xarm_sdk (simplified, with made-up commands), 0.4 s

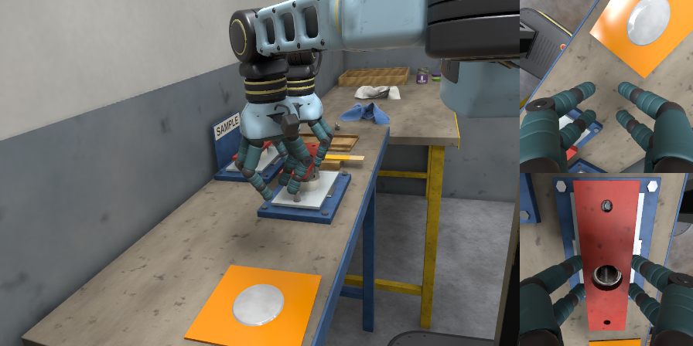R 393 69 95, -1 -1 -100, -100 9 1, 45, tips 19 -30 130, 19 32 131, -19 31 131, -19 -30 131. L 393 302 134, 0 -1 -100, 82 58 -1, 23, tips 19 20 131, 19 -20 131, -19 -20 131, -19 20 131. Base. Camera 235 839 378, 30 -88 -37, -95 -28 -10
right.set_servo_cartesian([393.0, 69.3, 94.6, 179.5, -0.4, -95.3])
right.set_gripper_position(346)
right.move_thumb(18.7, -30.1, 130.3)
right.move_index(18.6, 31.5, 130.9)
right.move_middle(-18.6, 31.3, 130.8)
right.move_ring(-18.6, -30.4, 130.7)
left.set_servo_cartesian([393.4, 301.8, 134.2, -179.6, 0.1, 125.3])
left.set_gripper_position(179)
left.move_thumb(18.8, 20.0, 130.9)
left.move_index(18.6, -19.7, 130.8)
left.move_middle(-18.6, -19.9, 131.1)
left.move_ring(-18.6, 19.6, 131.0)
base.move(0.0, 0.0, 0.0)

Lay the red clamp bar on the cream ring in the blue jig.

right.set_servo_cartesian([392.4, 69.1, 93.1, 179.5, -0.3, -95.3])
right.set_gripper_position(234)
right.move_thumb(18.5, -9.1, 124.3)
right.move_index(18.6, -1.5, 118.9)
right.move_middle(-18.6, -2.8, 117.8)
right.move_ring(-18.6, 1.7, 118.7)
left.set_servo_cartesian([393.0, 301.5, 134.4, -179.6, 0.1, 125.3])
left.set_gripper_position(180)
left.move_thumb(18.8, 19.7, 131.4)
left.move_index(18.6, -20.0, 130.9)
left.move_middle(-18.6, -20.3, 131.2)
left.move_ring(-18.6, 19.7, 130.9)
